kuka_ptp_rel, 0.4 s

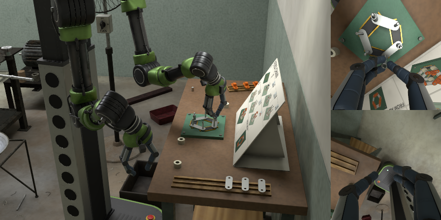R joints 43 -6 128 43 -110 116, 360 -386 97, 0 0 -100, -77 -64 0, 33, tips 0 -26 145, 12 24 146, -12 24 146. L joints -28 7 110 -41 -104 -115, 483 85 79, 0 0 -100, 61 79 0, 1, tips 0 10 145, 12 -9 147, -12 -7 146. Torso joints 656. Base. Camera 825 -1350 820, -32 84 -44, 94 35 -3

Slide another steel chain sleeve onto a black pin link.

R: GRIP(32.3)
L: PTP_REL {A1 0.00, A2 -0.12, A3 -0.74, A4 0.14, A5 0.65, A6 0.58}
L: GRIP(0.0)
